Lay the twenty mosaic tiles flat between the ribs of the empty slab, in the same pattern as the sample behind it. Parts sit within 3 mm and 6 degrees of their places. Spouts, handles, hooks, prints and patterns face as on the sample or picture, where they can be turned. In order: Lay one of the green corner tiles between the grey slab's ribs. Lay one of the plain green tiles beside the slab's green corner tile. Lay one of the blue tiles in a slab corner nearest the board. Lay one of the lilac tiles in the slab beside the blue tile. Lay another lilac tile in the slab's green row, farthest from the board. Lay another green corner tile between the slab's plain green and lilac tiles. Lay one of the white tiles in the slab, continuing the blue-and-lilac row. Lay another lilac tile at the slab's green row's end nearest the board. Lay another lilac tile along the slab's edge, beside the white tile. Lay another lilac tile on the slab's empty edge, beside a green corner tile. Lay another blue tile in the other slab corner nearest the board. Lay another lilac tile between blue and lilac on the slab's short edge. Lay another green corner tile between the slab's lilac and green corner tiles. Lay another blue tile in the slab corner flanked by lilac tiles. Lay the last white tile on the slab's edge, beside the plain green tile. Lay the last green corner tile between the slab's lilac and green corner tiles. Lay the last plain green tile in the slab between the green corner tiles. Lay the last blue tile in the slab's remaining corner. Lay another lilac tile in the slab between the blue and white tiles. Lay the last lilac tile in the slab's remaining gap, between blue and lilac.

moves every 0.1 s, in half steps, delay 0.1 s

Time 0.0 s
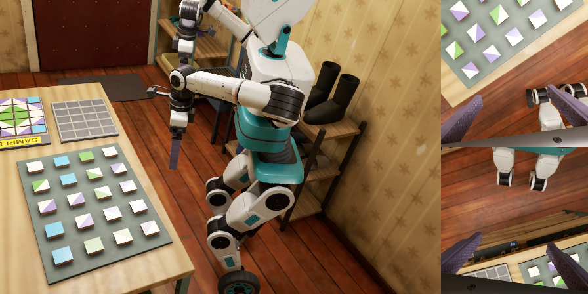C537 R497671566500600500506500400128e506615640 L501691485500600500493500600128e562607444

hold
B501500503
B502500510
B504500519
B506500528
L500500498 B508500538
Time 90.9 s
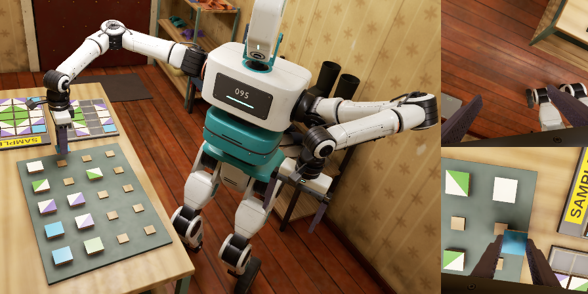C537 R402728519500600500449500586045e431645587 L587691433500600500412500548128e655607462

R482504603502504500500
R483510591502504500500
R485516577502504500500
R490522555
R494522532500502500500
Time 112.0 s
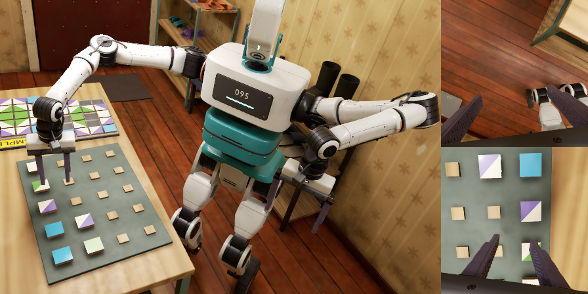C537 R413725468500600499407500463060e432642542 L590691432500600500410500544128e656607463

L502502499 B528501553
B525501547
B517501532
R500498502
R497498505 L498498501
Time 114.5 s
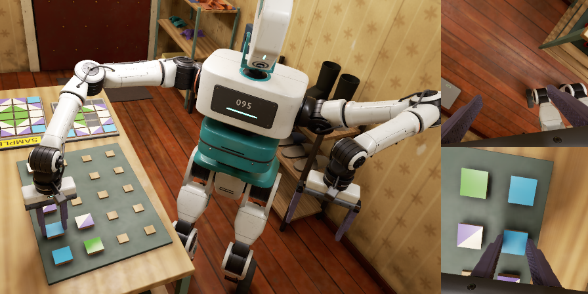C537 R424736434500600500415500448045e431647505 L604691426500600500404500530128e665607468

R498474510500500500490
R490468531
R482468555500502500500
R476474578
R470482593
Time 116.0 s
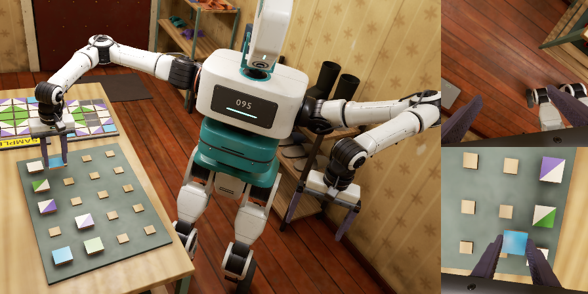C537 R403727498500600499413499450045e424652568 L604691426500600500404500530128e665607468

R469502599e536532571
R468500601502502500500e538530563
R469500599
R467500599
R468500601502502500500
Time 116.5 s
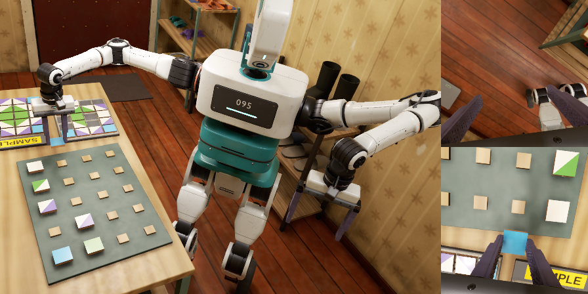C537 R393727528500600499413500451045e437662590 L604691426500600500404500530128e665607468

R468500601e539516543
R469500599e536518536
R469500599e528508528
R467500599502502500500e525500525
R467500599e522500520
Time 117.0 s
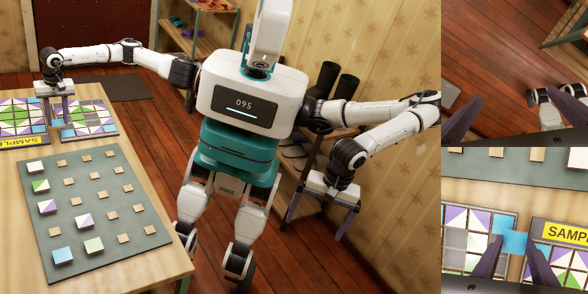C537 R386727553500600499412500452045e445665598 L604691426500600500404500530128e665607468

R469500599e518498517
R469500599502502500500e512496511
R467504599e508492508
R467508599e501492502
R471512590e499498498
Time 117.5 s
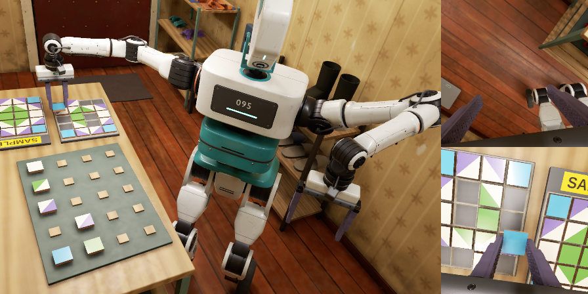C537 R377728581500600499412500453045e449664602 L604691426500600500404500530128e665607468

R477516575
R483520551501502502500
R488520530
R495512513
hold
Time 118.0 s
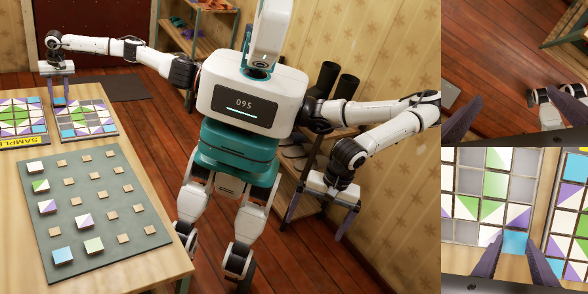C537 R372733596499600500411499454045e447664601 L604691426500600500404500530128e665607468

R500500500
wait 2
R499506498
R498514500
R498514500
R498510500
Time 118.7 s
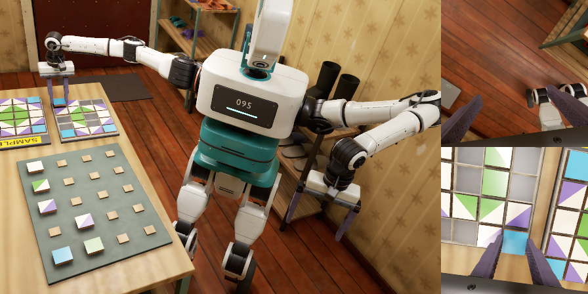C537 R372734596499600500411500454045e447664600 L604691426500600500404500530128e665607468

R500508500
R500506500500500498510
R500502500500500498509
R500500500
hold
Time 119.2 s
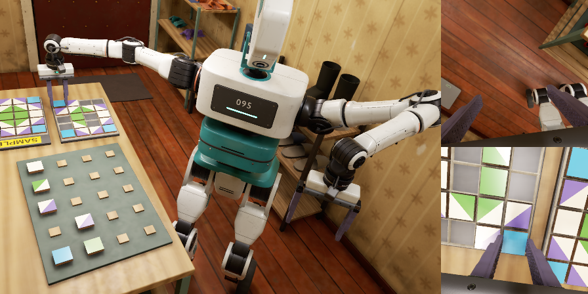C537 R371736596500600500411500454045e446665600 L604691426500600500404500530128e665607468

hold
hold
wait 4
R502500500
hold
hold
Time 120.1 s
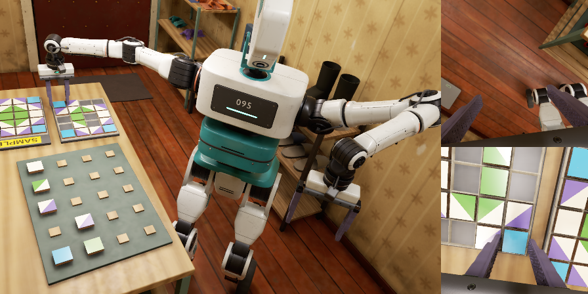C537 R372736596500600500411500454054e446665600 L604691426500600500404500530128e664607468

hold
R501488496
R502474490500500500506
R504468468500498500500e503498503
R508470444
R510474420
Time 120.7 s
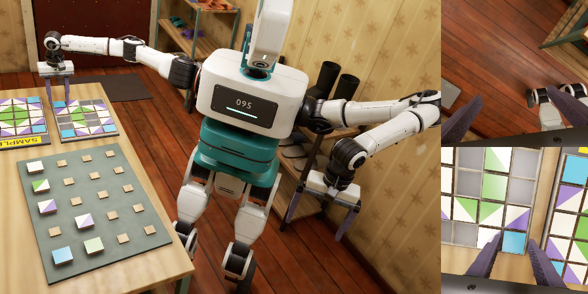C537 R372732593500600500411500454054e447664601 L604691426500600500404500530128e664607468

R514480405498498500500
R516490397e490504489
R514496396500498500500e482506481
R514498396e475502475
R514500396498498500500e474498473
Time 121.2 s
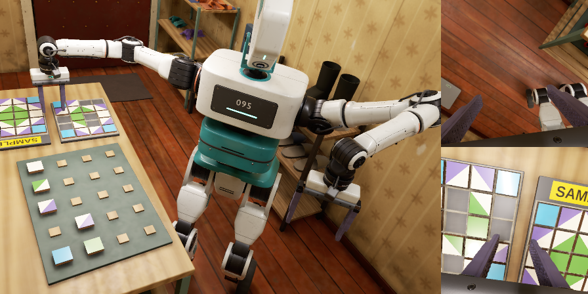C537 R376727567499600500412500452060e444663598 L604691426500600500404500530128e664607468

R514500396498496500500e471496468
R516500397e466492462
R516500397e467488461
R514500398498498500500e464484454
R514498396e462480447
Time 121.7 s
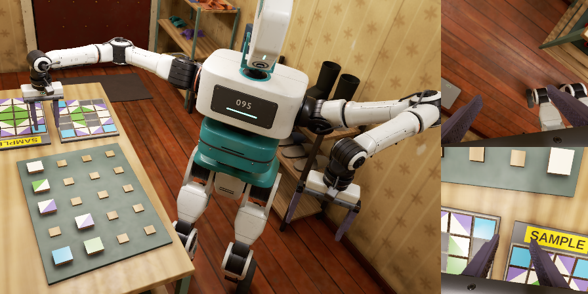C537 R380727539500600501413500451060e436662589 L604691426500600500404500530128e664607468

R514500396498498500500e465480444
R516502397
R514502398500498500500
R513506408500496500500
R512508422
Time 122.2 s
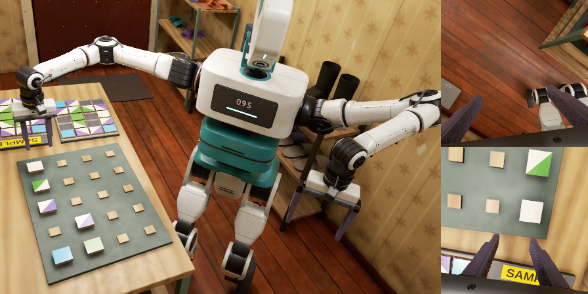C537 R384728510500600501414500449060e426654572 L604691426500600500404500530128e664607468

R508510444
R506512462
R503508482
hold
R500500500
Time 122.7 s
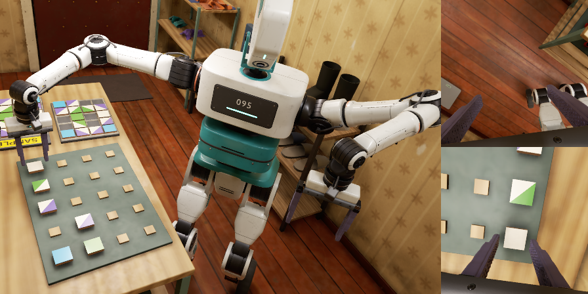C537 R386730496500600500415500448060e423650561 L604691426500600500404500530128e664607468

hold
hold
hold
R498516500
R496530499
R496528499
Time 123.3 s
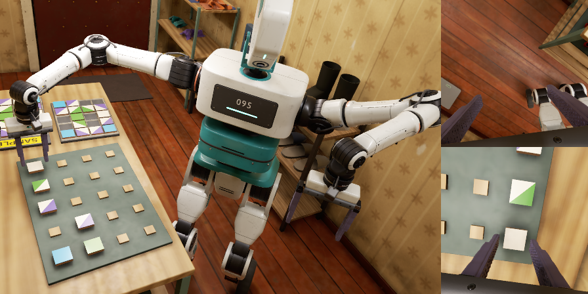C537 R386731496500600500415500448060e423650561 L604691426500600500404500530128e665607468

R498518500
R500508500
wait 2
R500500500500500500460
R500500500500500500460
R500500500500500500460
